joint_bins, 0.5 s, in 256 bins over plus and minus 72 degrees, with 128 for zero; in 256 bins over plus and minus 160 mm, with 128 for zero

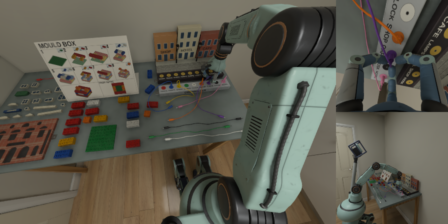R joints 12 26 81 3 62 -3, 528 -116 60, -1 0 -100, 98 -18 -1, 17, tips 0 -16 133, 14 8 133, -14 8 133. Torso joints 139. Base. Camera 51 202 552, 49 -6 -87, -12 -99 0

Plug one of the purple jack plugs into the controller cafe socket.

128 129 128 128 127 128 0 128 133 128 124 125 128 132 126 128 128 128 128 128
